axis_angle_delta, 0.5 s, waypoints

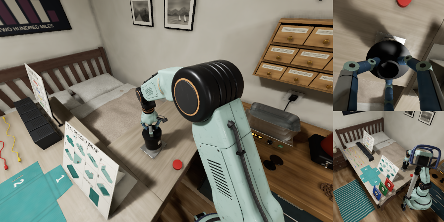R 504 105 174, -1 -1 -100, -28 96 -1, 43, tips 0 -29 145, 27 14 145, -24 15 145. Base. Camera 51 181 719, 70 -26 -66, -35 -94 0

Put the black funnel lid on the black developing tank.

position: 0.0 0.0 0.0; rotation: -0.01 -0.01 -1.00 67.2; gripper: 2.8; thumb: 0.0 2.5 -1.2; index: -3.2 -1.9 -1.9; middle: 2.9 -2.0 -1.8
base: 0.0 0.0 0.0
